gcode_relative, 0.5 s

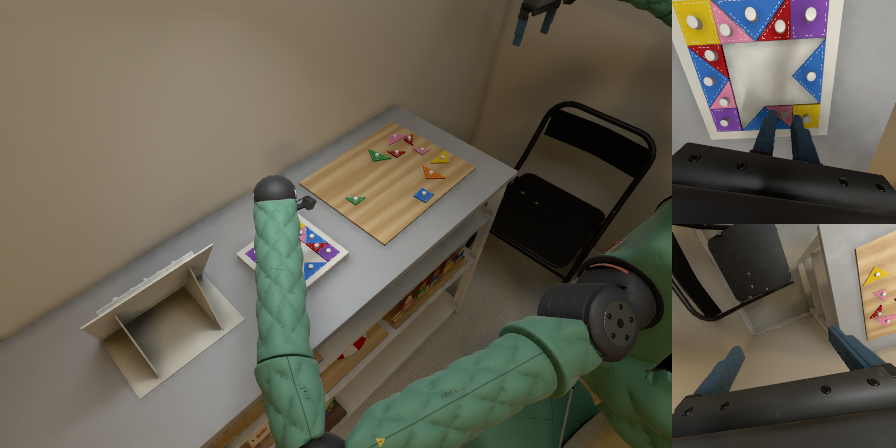R 698 -324 307, 0 0 -100, 0 100 0, 110. L 596 578 66, 0 0 -100, -99 10 0, 19. Camera 5 847 912, 54 -38 -75, -58 -81 -1

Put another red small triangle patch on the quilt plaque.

T1 G91 G1 X0.0 Y-0.3 Z-0.1
T2 G91 G1 X19.4 Y-51.3 Z5.8 A0.0 B0.0 C-3.5 S19.5
